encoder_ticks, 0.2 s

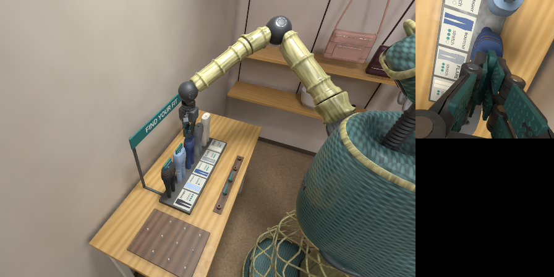R joints 130 33 42 104 -61 -62 -36, 740 -177 267, 0 0 -100, 100 -8 0, 7. Torso joints 719. Camera 413 579 963, 21 -71 -67, -95 -32 4
3523,2424,2523,3232,1357,1338,1636,7,719

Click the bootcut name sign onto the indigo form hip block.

3515,2422,2517,3234,1350,1351,1640,0,720
